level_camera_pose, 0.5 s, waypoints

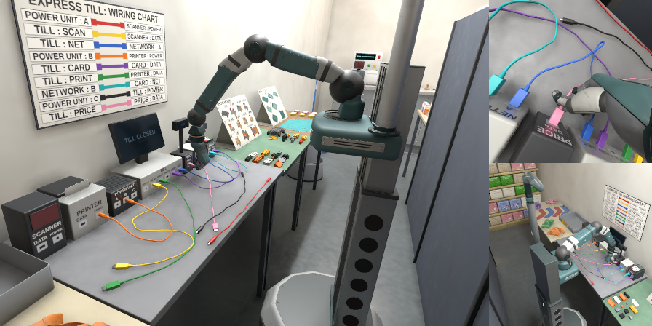R -198 505 1236, -49 80 34, 67 60 -45, 0, tips 54 53 113, 22 44 119, 5 37 70. Base. Camera 1343, 2 36 93, 100 -5 0
R451626559451580534567560455000t500500500i500500500m500500500 B500500500

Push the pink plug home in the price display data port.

R449626560450580534566560455000i498502500
